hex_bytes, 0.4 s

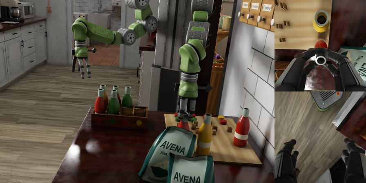R -293 439 1515, 0 100 0, 53 0 -85, 126, tips 18 -74 147, 18 74 147, -18 74 147, -18 -74 147. L 208 442 986, 0 100 0, -4 0 -100, 0, tips 19 6 145, 18 -3 145, -18 -4 145, -18 6 146. Base. Camera 604, 2 33 94, 100 -6 0

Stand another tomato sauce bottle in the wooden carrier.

8008008008008008000008008008008008008008008008008008008007CD7CE747800800800FFF800800800800800800800800800800800800800800800
